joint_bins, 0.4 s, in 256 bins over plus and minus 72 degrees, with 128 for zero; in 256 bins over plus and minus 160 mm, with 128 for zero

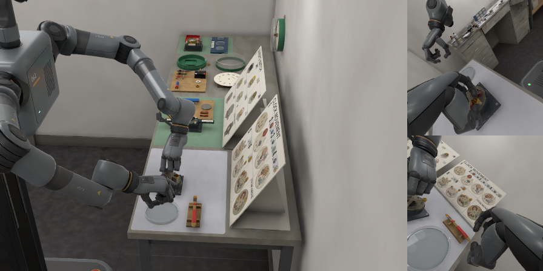R joints 75 86 -121 120 -32 -30 128, 520 -212 112, 29 9 -95, 91 29 30, 11, tips 17 27 107, 26 66 109, 6 43 75, -13 40 66. L joints 58 46 -73 94 101 -53 -55, 512 33 49, 0 1 -100, 21 98 1, 7, tips 17 -30 107, 25 -63 109, 6 -44 74, -13 -40 66. Torso joints 762. Base. Camera 684 -1330 1092, -3 84 -55, 100 5 1

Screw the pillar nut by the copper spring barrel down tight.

129 128 128 128 129 128 127 30 128 128 128 128 128 128 128 128 128 128 128 128 112 138 126 152 54 148 233 18 128 128 128 128 128 128 128 128 129 128 128 128 127 128 128 128
